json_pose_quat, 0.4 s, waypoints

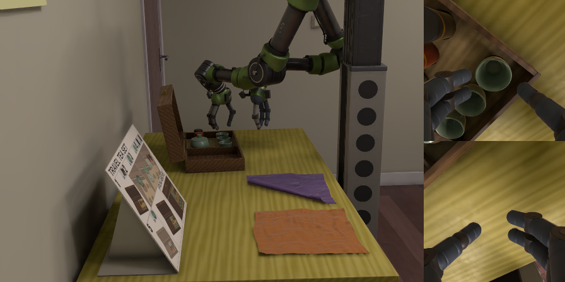R 234 -113 114, -7 -1 -100, -38 -92 3, 29, tips 0 -24 145, 12 22 147, -12 23 147. L 394 -220 85, 0 0 -100, -76 -65 0, 52, tips 0 35 145, 12 -34 147, -12 -34 146. Base. Camera 236 1889 619, 9 -96 -27, -100 -9 -3
{"right": {"position": [0.234, -0.113, 0.114], "rotation": [0.011, 0.980, -0.195, -0.035], "gripper": 0.029, "thumb": [0.000, -0.024, 0.145], "index": [0.012, 0.022, 0.147], "middle": [-0.012, 0.023, 0.147]}, "left": {"position": [0.394, -0.220, 0.085], "rotation": [0.002, -0.909, 0.416, -0.002], "gripper": 0.052, "thumb": [0.000, 0.035, 0.145], "index": [0.012, -0.034, 0.147], "middle": [-0.012, -0.034, 0.146]}, "base": [0.000, 0.000, 0.000]}

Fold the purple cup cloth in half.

{"right": {"position": [0.234, -0.112, 0.215], "thumb": [0.000, -0.023, 0.146]}, "left": {"position": [0.394, -0.220, 0.203], "rotation": [0.003, -0.909, 0.416, 0.000], "thumb": [0.000, 0.034, 0.145], "middle": [-0.012, -0.034, 0.147]}}
